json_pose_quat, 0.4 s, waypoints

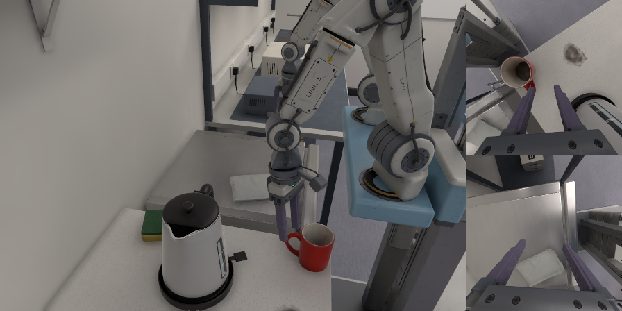R 559 -291 197, 0 0 -100, -97 24 0, 79. L 492 311 195, -15 8 -99, 45 89 0, 41. Camera 490 878 745, 20 -82 -54, -97 -23 0
{"right": {"position": [0.559, -0.291, 0.197], "rotation": [0.001, -0.615, 0.788, 0.002], "gripper": 0.079}, "left": {"position": [0.492, 0.311, 0.195], "rotation": [0.084, -0.231, -0.969, -0.019], "gripper": 0.041}}

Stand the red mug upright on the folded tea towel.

{"right": {"position": [0.560, -0.291, 0.197]}, "left": {"position": [0.434, 0.306, 0.183], "rotation": [0.168, -0.088, -0.982, -0.013]}}
